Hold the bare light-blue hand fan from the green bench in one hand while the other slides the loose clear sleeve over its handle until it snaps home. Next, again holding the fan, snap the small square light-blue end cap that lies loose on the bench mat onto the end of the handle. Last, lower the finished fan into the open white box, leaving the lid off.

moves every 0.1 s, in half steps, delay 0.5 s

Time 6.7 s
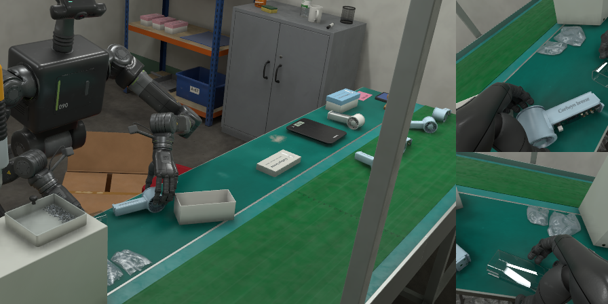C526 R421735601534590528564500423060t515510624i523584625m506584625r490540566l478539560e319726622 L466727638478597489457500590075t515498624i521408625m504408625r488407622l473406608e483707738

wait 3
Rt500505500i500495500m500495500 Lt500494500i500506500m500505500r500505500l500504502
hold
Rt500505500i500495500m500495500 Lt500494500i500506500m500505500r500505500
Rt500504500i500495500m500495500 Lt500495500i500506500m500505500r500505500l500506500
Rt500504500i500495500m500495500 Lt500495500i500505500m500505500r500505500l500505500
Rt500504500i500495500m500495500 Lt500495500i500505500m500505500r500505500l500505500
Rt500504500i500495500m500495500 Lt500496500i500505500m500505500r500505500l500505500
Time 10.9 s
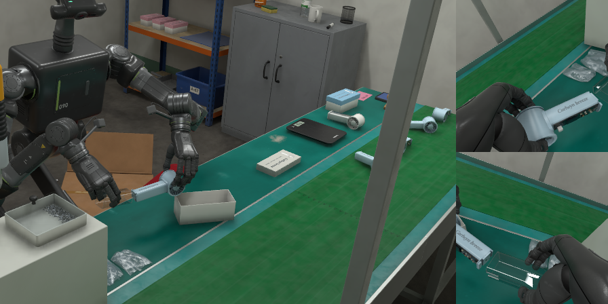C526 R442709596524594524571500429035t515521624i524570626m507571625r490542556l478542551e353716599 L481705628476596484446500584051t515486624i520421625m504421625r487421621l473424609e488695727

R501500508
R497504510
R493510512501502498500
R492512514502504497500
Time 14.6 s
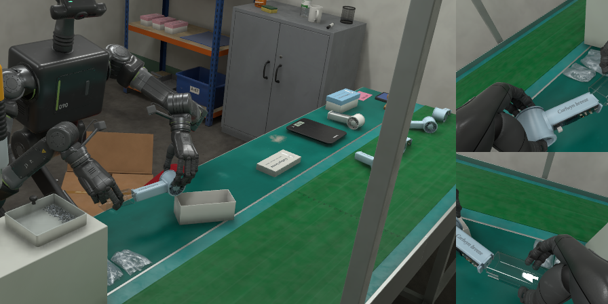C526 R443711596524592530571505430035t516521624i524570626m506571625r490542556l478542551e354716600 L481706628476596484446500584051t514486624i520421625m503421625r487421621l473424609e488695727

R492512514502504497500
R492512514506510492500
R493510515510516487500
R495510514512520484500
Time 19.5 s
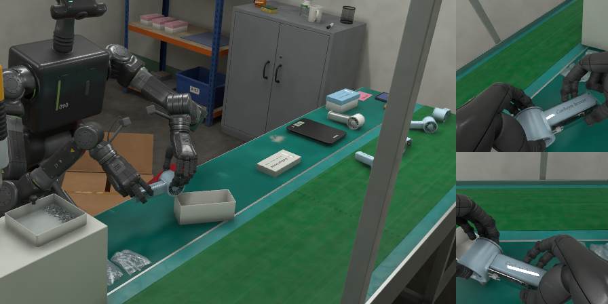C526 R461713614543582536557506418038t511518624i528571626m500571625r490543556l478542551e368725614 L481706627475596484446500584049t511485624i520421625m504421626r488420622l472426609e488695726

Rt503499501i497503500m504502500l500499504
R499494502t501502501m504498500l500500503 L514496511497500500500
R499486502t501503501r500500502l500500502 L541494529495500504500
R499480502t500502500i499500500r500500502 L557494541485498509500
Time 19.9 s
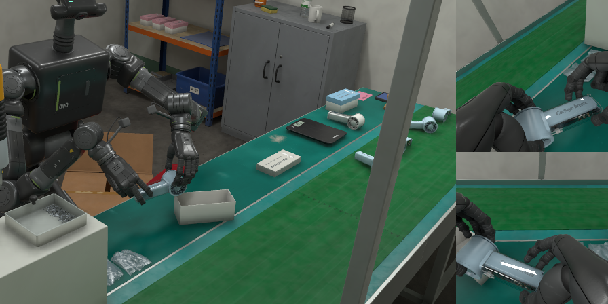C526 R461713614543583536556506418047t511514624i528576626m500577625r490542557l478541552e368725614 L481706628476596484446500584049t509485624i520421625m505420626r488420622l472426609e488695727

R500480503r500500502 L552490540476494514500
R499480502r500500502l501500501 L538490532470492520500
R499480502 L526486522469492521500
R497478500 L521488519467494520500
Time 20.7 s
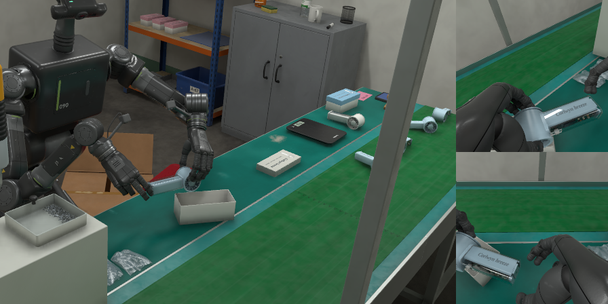C526 R461709614543583536556506418053t515513624i524581626m506581625r490541565l479540558e371723612 L492704635466588467442508581049t508485624i519421625m504420626r488419622l473426609e488701742

R512482550488486506500 L519490517467494520500
R520492579483478509500 L519492517467492520500
R525498592480474513500e554478506 L518492516467492520500
R527502599479470514500e552466498 L516490515467492520500
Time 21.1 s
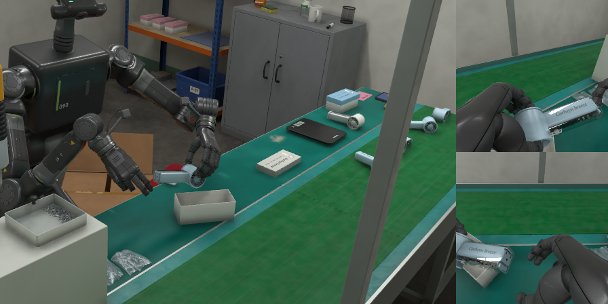C526 R461704614543583536556506418053t515513624i524581626m506581625r490540566l478539560e373722611 L497701638456571445436518575049t508485624i519421625m504420626r488419622l473426609e483708751

R526504601477470513500e554456489 L517490513467492520500t509448479i501530492m501518495r501508499
R524504600477470513500e556444483 L517490513469494521500
R524506600477472513500e560432481 L515494514469494521500
R524504600479472511500e567418486 L511492511475494516500
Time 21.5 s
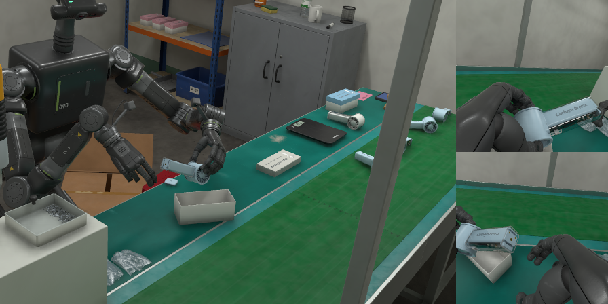C526 R464702625536587533564502424053t515513624i524581626m506581625r490540566l478539560e382718612 L500699640451553431430524568049t508485623i519421625m504420626r488419622l473426609e478714757

R524506600480470513500e569412495 L505496506485496509500
R524506600479470514500e574406506
R524506600479470514500e577402521
R521516594481474511500e567412531
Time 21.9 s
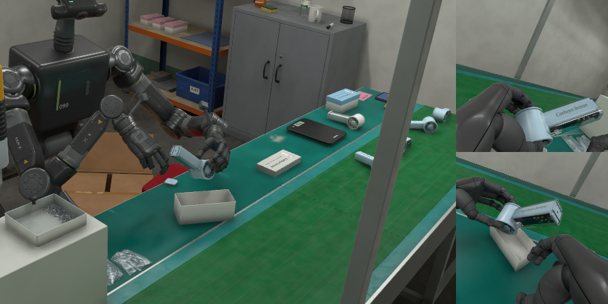C526 R470704647519596522580498440053t515513624i524581626m506581625r490540566l478539560e394707609 L505697643449525418423528557049t508485624i520421625m505420626r488419622l473426609e471721758

R518530582483476509500e554444542
R512544563487482507500e534482541
R506556538492488504500e516498525
R503562520e504502508 Lt510448479
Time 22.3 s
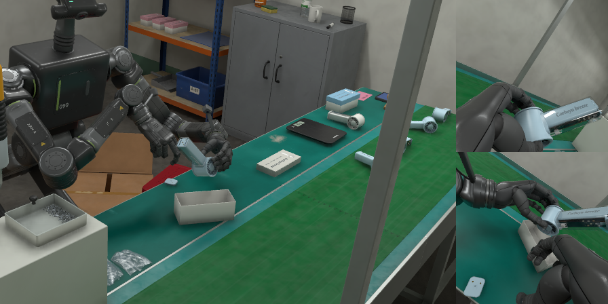C526 R475706667507599510591498458053t515513624i524581626m506581625r490540566l478539560e409688610 L506696644450518416420528553049t508485624i520421625m505420626r488419622l473426609e468723757

R499564504500498500500e496512499
R497550500
R498524499
R497504500
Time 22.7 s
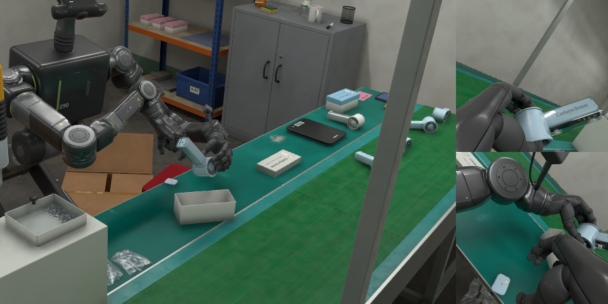C526 R478713679500600501595500470053t515513624i524581626m506581625r490540566l478539560e417681618 L506696644450518416421528554049t508485624i520421625m505420626r488419622l473426609e469723757

hold
hold
hold
hold
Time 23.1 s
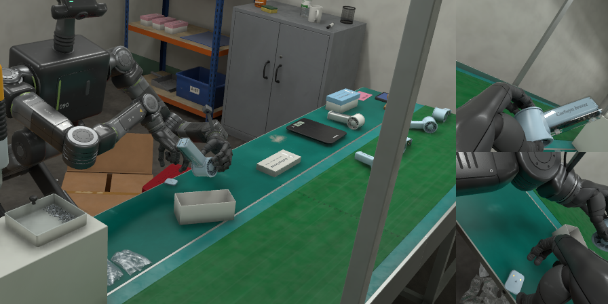C526 R478725680500600500596500471053t515513624i524581626m506581625r490540566l478539560e416684618 L506696644450518416421528554049t509485624i520421625m505420626r488419622l473426609e468723757

L496496499
R497498498 L495496496
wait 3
R496516499 Lt510448479r501508499
R497536498500498500500
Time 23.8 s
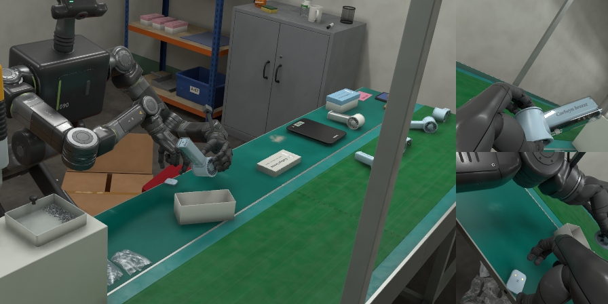C526 R478725680500600500596500471053t515513624i524581626m506581625r490540566l478539560e416684618 L506696644450518416421528554049t509485624i520421625m505420626r488419622l473426609e468723757

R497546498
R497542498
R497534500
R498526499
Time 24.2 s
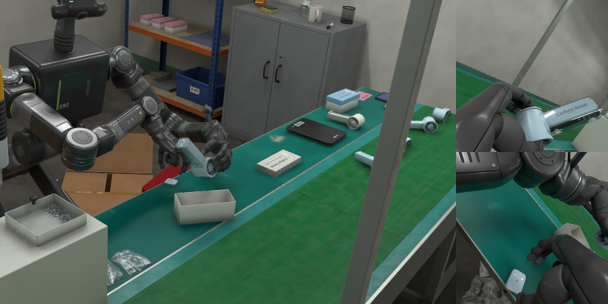C526 R478726680500600500596500471053t515513624i524581626m506581625r490540566l478539560e415685617 L505696643450518416421528554049t509485624i520421625m505420626r489419621l473426609e469723757

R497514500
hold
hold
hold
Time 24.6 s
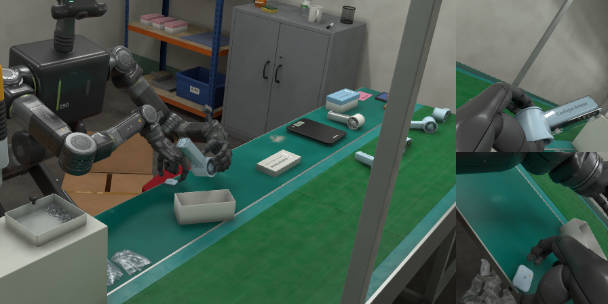C526 R478734680500600500596500472053t515513624i524581626m506581625r490540566l478539560e413689618 L505696643450518416421528554049t510485624i520421625m506420626r489419621l473426609e469723757

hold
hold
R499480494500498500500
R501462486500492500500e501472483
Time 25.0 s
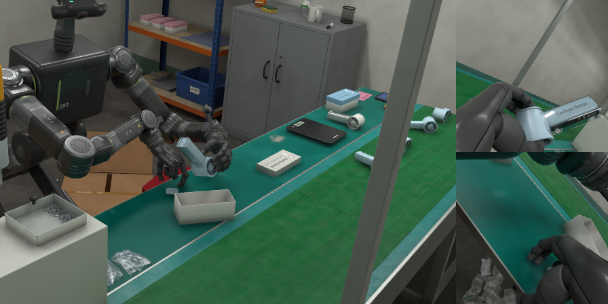C526 R478737680500600500596500472053t515513624i524581626m506581625r490540566l478539560e413690618 L505696643450518416421528554049t510485624i520421625m506420626r489419621l473426609e469723757

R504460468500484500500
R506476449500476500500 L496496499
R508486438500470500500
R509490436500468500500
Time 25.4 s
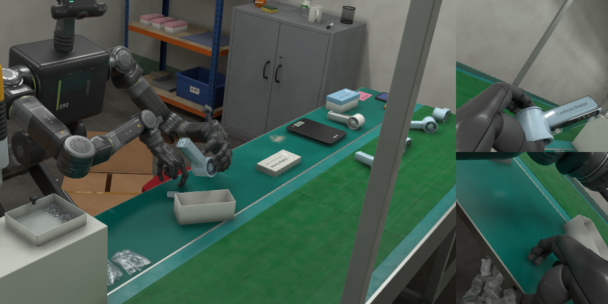C526 R478736679500600500596500473053t515513624i524581626m506581625r490540566l478539560e413690617 L505696643450518416421528554049t510485624i520421625m506420626r489419621l473426609e469723757

R510490437500468500500 L497496500
R510492442500472500500
R505492461501482498500
hold
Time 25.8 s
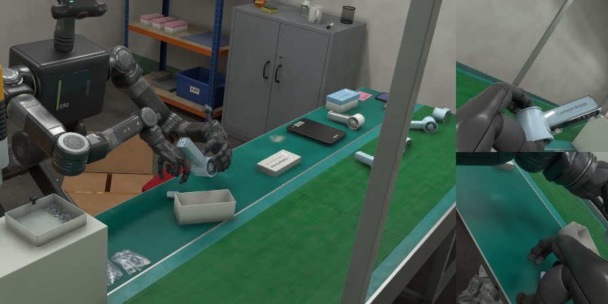C526 R479731671500600500599500487053t515513624i524581626m506581625r490540566l478539560e409685608 L505696643450518416421528554049t510485624i520421625m506420626r489419621l473426609e468723757

hold
hold
hold
hold
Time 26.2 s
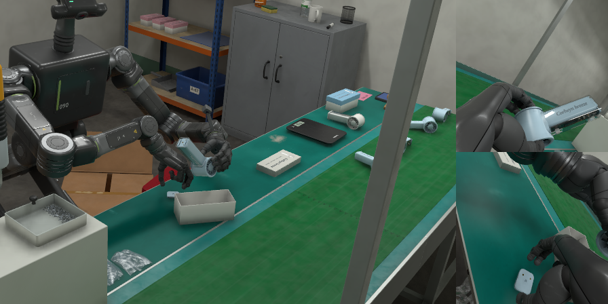C526 R481730659500600500600500507053t515513624i524581626m506581625r490540566l478539560e402682600 L505696643450518416421528554049t510485624i520421625m506420626r489419621l473426609e468723757

R497500500
R496500502
hold
R497498500
hold
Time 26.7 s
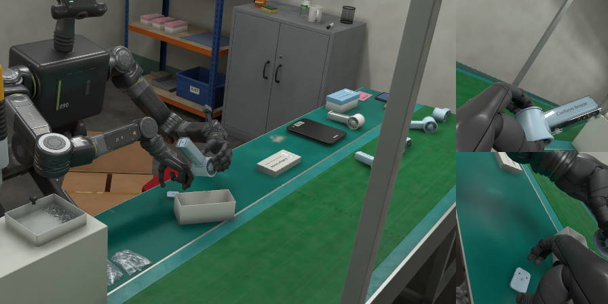C526 R481730659500600500600500507053t515513624i524581626m506581625r490540566l478539560e402682600 L505696643450518416421528554049t510485624i520421625m506420626r489419621l473426609e468723757

hold
R498516496500496500500
R500532493500494500500e496510499
R498538493
R498526496
R497514500
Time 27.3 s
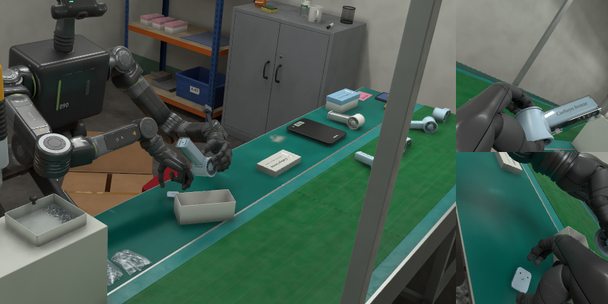C526 R481730660500600500600500507053t515513624i524581626m506581625r490540566l478539560e402682600 L505696643450518416421528554049t510485624i520421625m506420626r489419621l473426609e468723757

R497504500
R497500500
hold
Rt501500500
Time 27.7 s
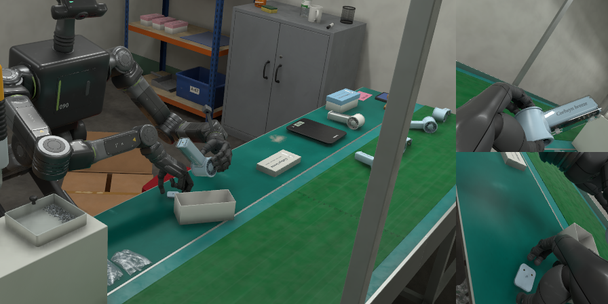C526 R481737659500600500600500509053t515513624i524581626m506581625r490540566l478539560e401685600 L505696643450518416421528554049t510485624i520421625m506420626r489419621l473426609e469723757

Rt500505500i500495500m500495500
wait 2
Rt500505500i500494500m500495500
hold
Rt500504500i500494500m500495500
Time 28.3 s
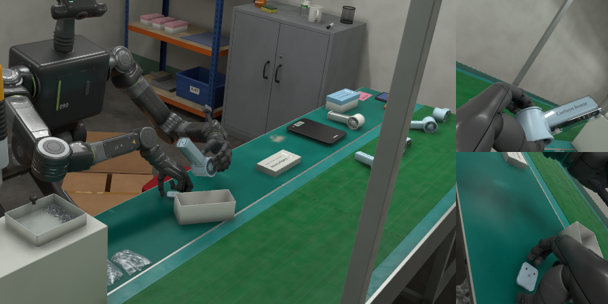C526 R481737659500600500600500509053t515513624i524581626m506580625r490540566l478539560e400685600 L505696643450518416421528554049t510485624i520421625m506420626r489419621l473426609e469723757

Rt500505500i500494500m500495500
Ri500494500m500495500
Rt500501500i500494500m500500501
Rt500502500i500498500m500499500
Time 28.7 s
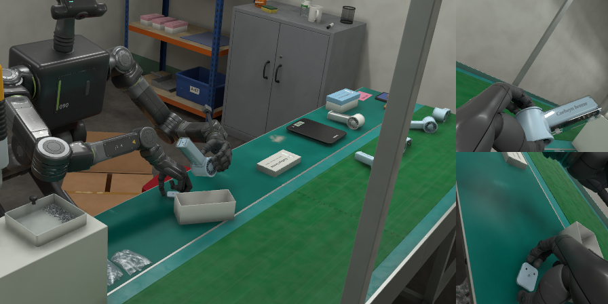C526 R481737659500600500600500509041t515517624i524574626m506573625r490540566l478539560e400685600 L505696643450518416421528554049t510485624i520421625m506420626r489419621l473426609e469723757

Rt501507499i500496499m500497499r500500499l500500499
Rt501512498i499495498m500495498r500500497l501500497
Rt501514497i499493498m500494498 Li499531491
Rt501513498r500500497l501501497
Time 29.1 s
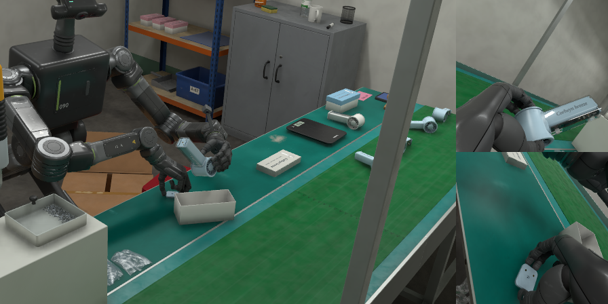C526 R482737659500600500600500509038t515518625i524571626m506570626r490540566l478539560e400685600 L505696643450518416421528554049t510485624i520421625m506420626r489419621l473426609e469723757

R498490499t501513498m500494498r500500497l501501497 L499498494500502503500
R498470499500502500500r500500497 L499500484500508507500
R498440496501506498500 L500502477500512513500
R499410492502514497500r500500497l500500498 L498502476499512514500
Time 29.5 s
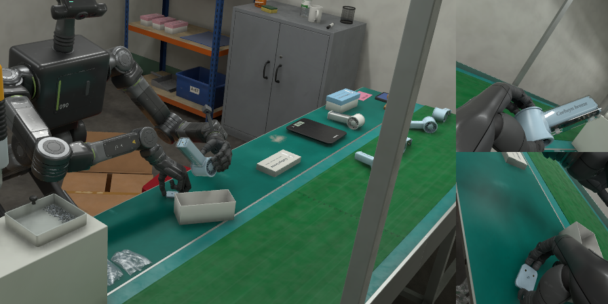C526 R481737659500600500600500509036t514519624i524570625m506569625r490540564l479539557e400685600 L505696643450518416421528554049t510485624i520421625m505420626r489420621l473426609e469723757

R500394487505520496500e507448491 L498500476499512514500
R500386487507522498500e509440492 L498502476498512516500
R499388489506520499500r500501498l500501498 L501502476499512514500
R499386489506520499500 L500504474499512514500t507448478i501530492
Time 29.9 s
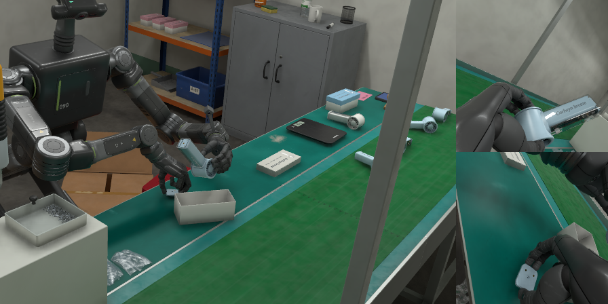C526 R481732658500600500600500508036t515519624i524570625m507569625r490540560l479540554e401683600 L506697641445516418422525557049t510485624i518421625m505420625r489420621l473426609e469723754

R499386489507522498500 L500500474499512514500
R500386487507522498500t502513498r499501499l500501499 L498502476501512516500
R500388487507522498500e509438505 L498502476501510516500
R501390486507522498500e508434506 L500502474499510514500
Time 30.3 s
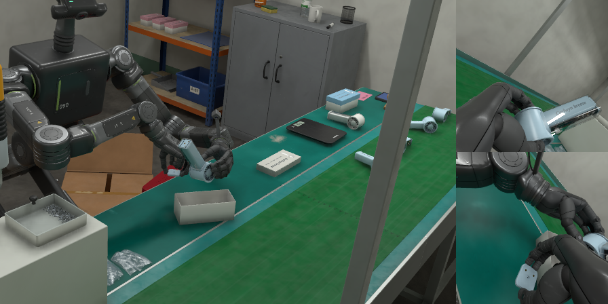C526 R482707656502600504600498492036t515519624i524570625m507569625r490540558l479540552e402672598 L506697636436508424425516565049t511485624i518421625m505420625r489420621l473426609e471722747

R501394476507524498500r500502499 L500504474499512514500
R504400462507528498500 L501502476499512514500
R507416445508532496500 L498502476499512514500
R511438430509536495500 L498502476499512514500
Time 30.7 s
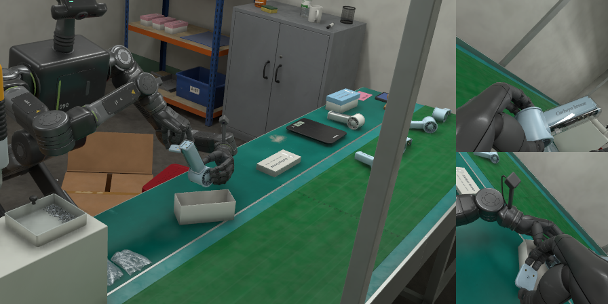C526 R482685653505599509597497476036t515519624i524570625m507569625r490541556l478542551e404661598 L506698631429501429429508570049t510485624i518421625m505420625r489420621l473426609e472720740

R512458416511538496500 L500502474499512514500
R514474410511538496500 L500502474499512514500
R514484407511536496500 L497500480499510512500t506448479
R514488407509536495500
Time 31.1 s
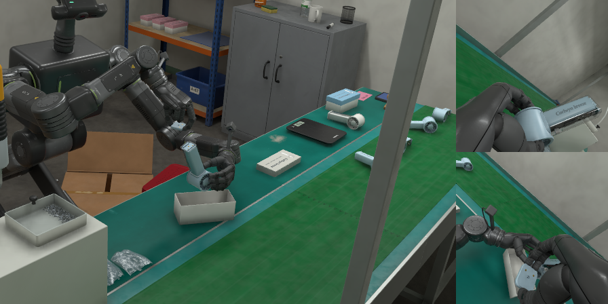C526 R484668647509599512592497460036t515519624i524570625m507569625r490543556l478542551e404650599 L506699627424494435435503576049t510485624i518421625m505420625r489420621l473426609e473718732

R514492410509536495500e486498489
R516498414508536496500e488498493 L499496502
R517512432508530496500
R515532464504518498500
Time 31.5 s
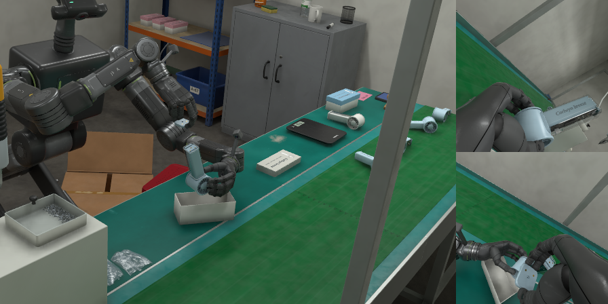C526 R488662627516597517576499435036t515519624i524570625m507569625r490543556l478542551e400648596 L506700622420485442442497581049t509485624i518421625m505420625r489420621l473426609e474714724

R511538489501508498500
Rt500513498
hold
R498496503
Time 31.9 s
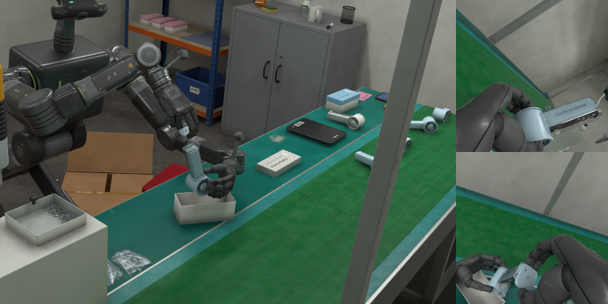C526 R491662612522596519561501421036t515519624i524570625m507569625r490543556l478542551e398648594 L506700622420485442442497581049t508485624i518421625m505420625r489419621l473426609e474713724

hold
hold
hold
L499496502
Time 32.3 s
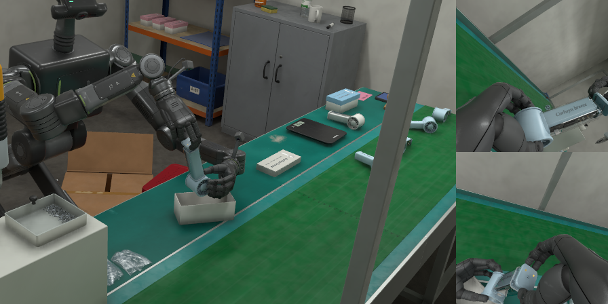C526 R493667610523595519558502419035t515519624i524570625m507569625r490543556l478542551e398651594 L506700622420485442442497581049t508485624i518421625m505420625r489419621l473426609e474713724

hold
R499496502
L498496503t509448479m501518495r500507500
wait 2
R498502503498498499500
R498506506500496497500
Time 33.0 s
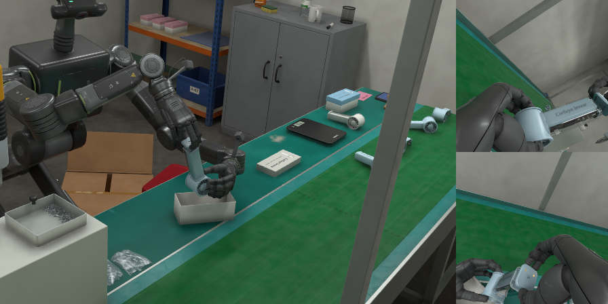C526 R493667611523595518558501419035t514519624i524570625m507569625r490543556l478542551e399651594 L506700622420485442442497581049t508485624i518421625m505420625r489419621l473426609e474713724

R498510506500494497500
R498510506498494496500
R499508504
R499508504
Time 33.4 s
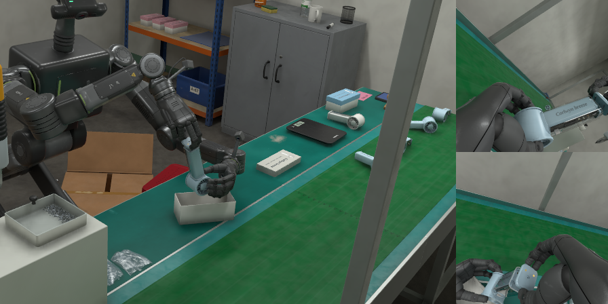C526 R493667611524595518558501419035t514519624i524570625m507569625r490543556l478542551e399651594 L506700622420485442441497581049t508485624i519421625m506420625r489419622l473426609e474713724

R500506503
R500506503
R500504503
R500504503
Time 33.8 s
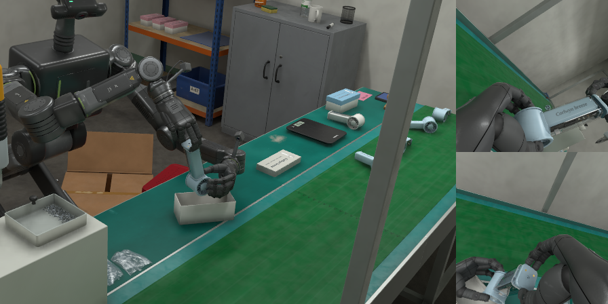C526 R493669612525595518561499421035t514519624i524570625m507569625r490543556l478542551e398653593 L506700622420485442441497581049t508485624i519421625m506420625r489419622l473426609e474713724

hold
hold
hold
R496494502
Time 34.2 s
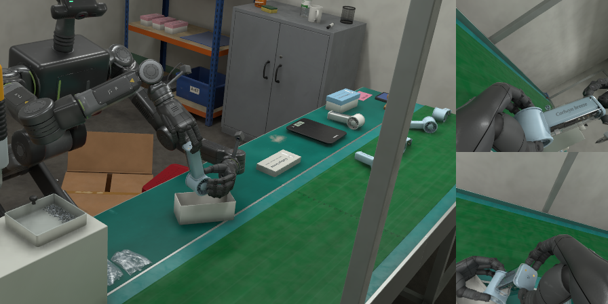C526 R493671612525595518561499421035t514519624i524570625m507569625r490543556l478542551e398654593 L506700622420485442441497581049t508485624i519421625m506420625r489419622l473426609e474713724

R494486501 Lt510448479m500518495
R494480501500498500500
R497480500
R497486500
Rt502513498i500494499m499494498
hold
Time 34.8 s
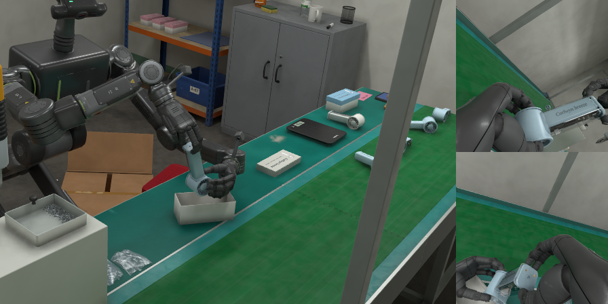C526 R493671612525595518561499421035t514519624i524570625m507569625r490543556l478542551e398654594 L506700622420485442442497581049t508485624i519421625m506420625r489419622l473426609e474713724

hold
hold
R502498497500500503500
R506498495
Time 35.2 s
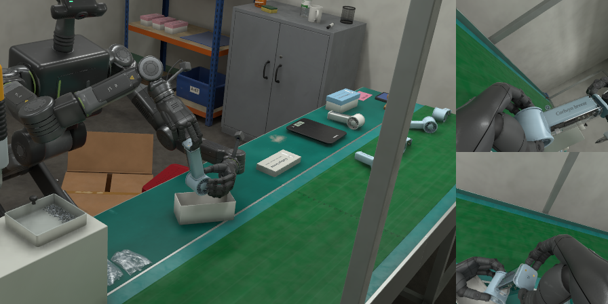C526 R493668612525595518562499421035t514519624i524570625m507569625r490543556l478542551e398653594 L506700622420485442442497581049t510485624i519421625m505420625r489420622l473426609e474713724

R505500496502500501500
R500502500
R499504502
R499504502
